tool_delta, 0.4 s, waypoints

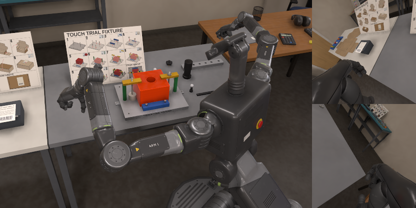R 479 1016 1771, 0 100 0, -74 0 68, 24, tips 16 20 106, 17 74 107, 6 43 74, -10 40 66, -21 39 60. L -308 871 933, 0 100 0, 96 0 -27, 61, tips 15 -9 125, 24 -85 125, 6 -84 126, -10 -41 66, -22 -40 59. Base. Camera 1084, 2 67 74, 100 -4 0

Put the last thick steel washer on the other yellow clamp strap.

R500501501500500500499t500500501i500500500m500500500r500500500l500500500 L500500500500500500499t500501500m500501500r500500500l500500500 B502502508
